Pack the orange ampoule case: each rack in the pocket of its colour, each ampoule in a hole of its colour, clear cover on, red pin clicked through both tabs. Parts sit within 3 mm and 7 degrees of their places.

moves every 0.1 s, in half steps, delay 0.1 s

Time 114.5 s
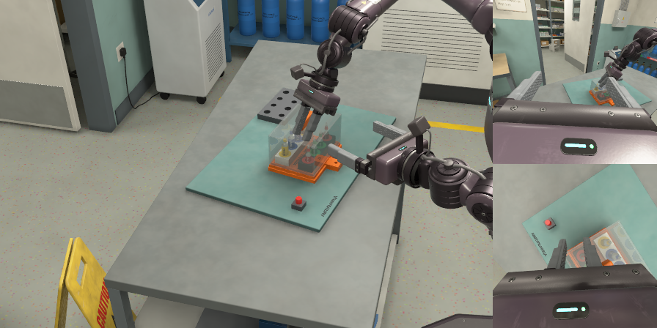C535 R522736599460588475450502587028e599655669 L542678516437507577577503563110e630731453

R493526439502536497500e438494435
R494526442502538497503
R495526441502538497500
R496530443502536497500
R496542446501534498500
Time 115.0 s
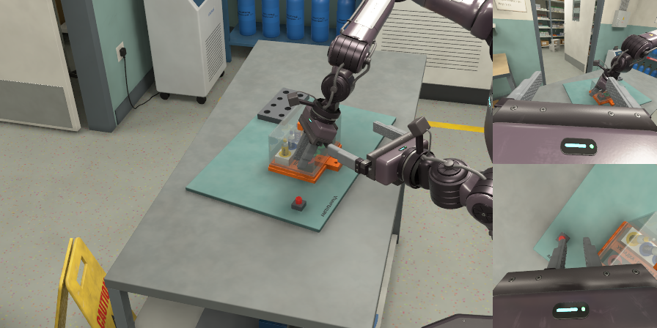C535 R520744582458590492483501598030e583655649 L542678516437507577577503563110e630731453

R498554454501530498500
R498556474501518498500
R502546494
R503526502
hold
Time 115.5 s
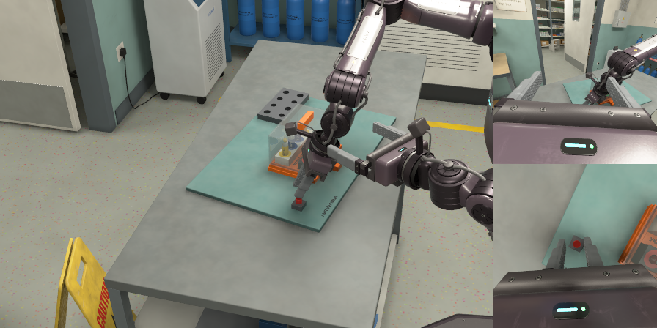C535 R519756575458591499497500600031e576663638 L542678516437507577577502563110e630731453

hold
R502498501
hold
hold
R502498504
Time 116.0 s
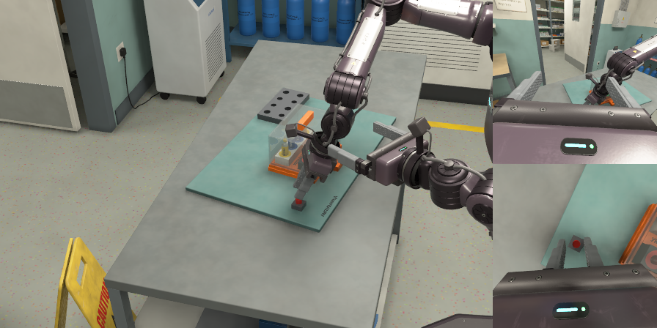C535 R519756575458591499497500600031e576663638 L542678516437507577577502563110e630731453

R501498506
hold
R502500501
hold
hold
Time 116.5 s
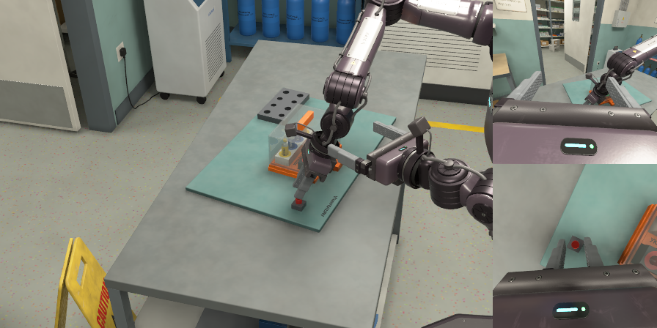C535 R519757576458591499497500600031e576663638 L542678516437507577577503563110e630731453

R502510501
R502522501
R503528502
R503524502
R502514501
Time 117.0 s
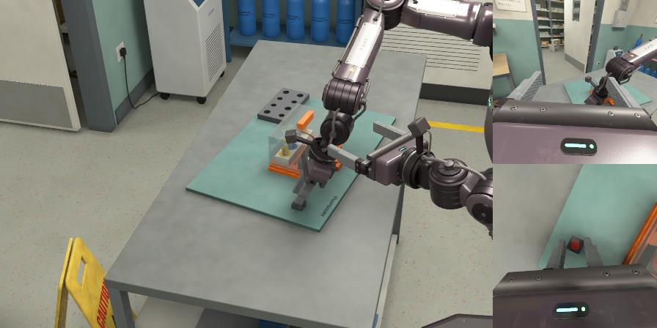C535 R519762576458591499497500600031e576666638 L542678516437507577577502563110e630731453

Re497500493
R503498502
R503498502500500503469
hold
R503498502500500500500
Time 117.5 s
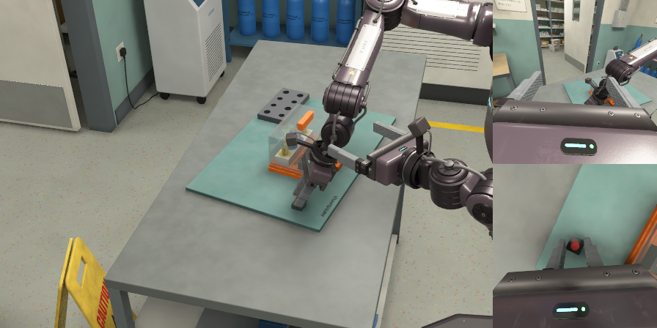C535 R519763576457590499497500600031e575666637 L542678516437507577577503563110e630731453

hold
R502498501
hold
hold
hold
R502480501
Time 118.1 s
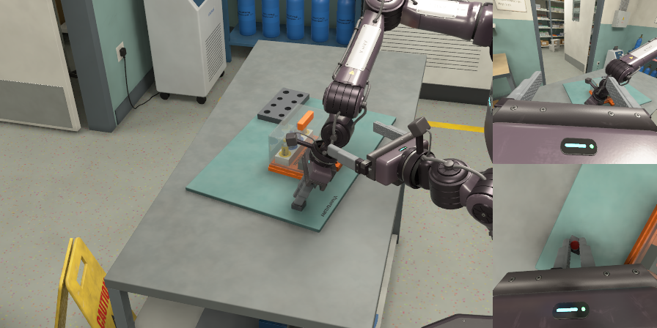C535 R519763576457590499497500600014e575666637 L542678516437507577577503563110e630731453

R502460501
R503434502
R507418505500502500500
R512410518500508500500
R524414536500514500500e523450526
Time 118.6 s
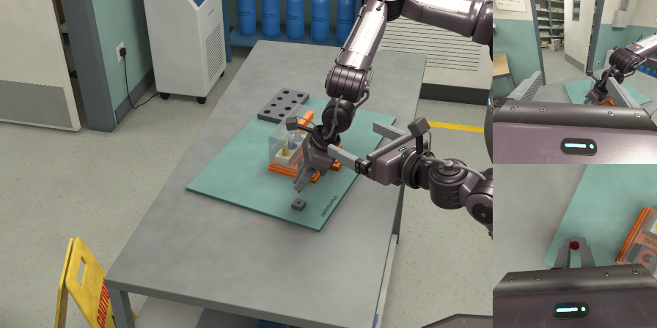C535 R520747576457590499498500600014e578657641 L542678516437507577577503563110e630731453

R539438559500520500500
R551464577500528500500
R557484586500532500500e534478546
R559492590501534498500e539466539
R560498588501534498500e542460534
